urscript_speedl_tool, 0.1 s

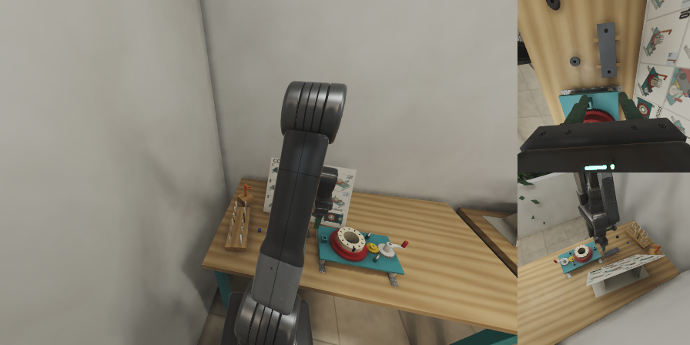R 247 603 510, 2 100 -1, 20 0 98, 58. Base. Camera 1562, 0 57 82, 100 0 0

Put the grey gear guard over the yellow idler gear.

speedl(in_tool([0.214, 0.035, 0.079, -0.02, 0.02, 0.00]), a=5)
rq_move(121)
set_base([0.000, 0.000, 0.00])
